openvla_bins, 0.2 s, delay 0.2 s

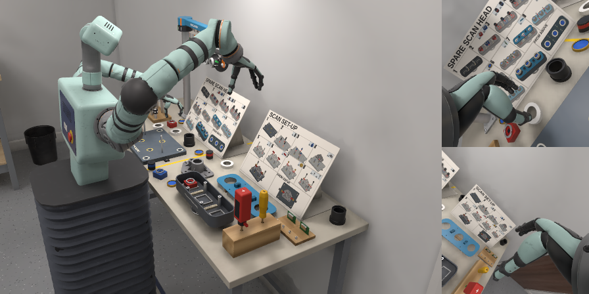R 71 -177 1275, -1 89 46, 87 -22 45, 81, tips 13 -10 103, 18 89 104, 3 90 105. L -238 -162 2116, 0 88 48, -95 15 -27, 54, tips 12 -6 104, 17 -72 105, 3 -72 105. Base. Camera 1746, 1 -89 -46

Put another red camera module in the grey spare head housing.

128 128 128 128 128 128 255 128 128 128 128 128 128 128 128 128 120 118 164 126 103 117 170 128 128 128 128 128 128 128 128 128 128 128 128
